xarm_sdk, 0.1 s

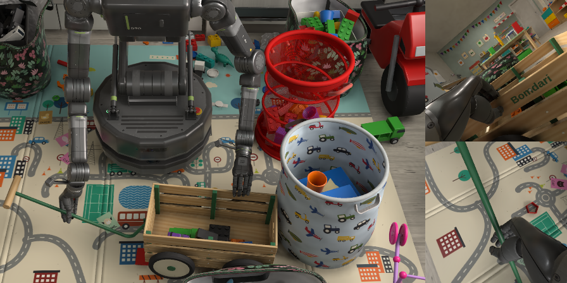R 556 -316 159, 66 2 -75, -65 -49 -58, 5, tips 15 37 125, 21 58 126, 4 56 126, -13 69 122, -28 80 109. L 502 327 244, 61 -8 -79, -78 10 -61, 8, tips 15 -33 124, 21 -56 126, 4 -55 125, -13 -58 122, -28 -90 109. Camera 1753 85 1969, -66 7 -75, 5 100 5
right.set_servo_cartesian([555.7, -316.4, 159.4, -142.4, -18.0, -66.3])
right.set_gripper_position(45)
right.move_thumb(14.9, 36.9, 124.6)
right.move_index(21.2, 57.9, 125.6)
right.move_middle(4.1, 56.1, 125.5)
right.move_ring(-12.5, 69.2, 121.6)
right.move_little(-27.5, 80.2, 109.3)
left.set_servo_cartesian([502.1, 327.2, 243.7, -142.2, 0.1, -97.5])
left.set_gripper_position(70)
left.move_thumb(15.3, -32.7, 124.0)
left.move_index(21.2, -56.1, 126.1)
left.move_middle(3.9, -55.2, 125.2)
left.move_ring(-12.6, -58.3, 121.6)
left.move_little(-28.0, -90.2, 108.9)

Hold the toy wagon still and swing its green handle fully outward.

right.set_servo_cartesian([555.7, -317.0, 152.7, -142.0, -16.9, -66.6])
right.set_gripper_position(37)
right.move_thumb(15.0, 37.1, 124.6)
right.move_index(21.1, 56.3, 125.6)
right.move_middle(4.1, 56.2, 124.7)
right.move_ring(-12.3, 69.2, 122.1)
right.move_little(-27.7, 80.6, 109.6)
left.set_servo_cartesian([501.2, 328.2, 243.8, -141.9, 0.1, -97.4])
left.set_gripper_position(0)
left.move_thumb(15.1, -43.7, 121.0)
left.move_index(20.4, -46.5, 122.7)
left.move_middle(4.1, -49.8, 122.4)
left.move_ring(-12.4, -56.3, 120.7)
left.move_little(-27.6, -90.3, 109.0)
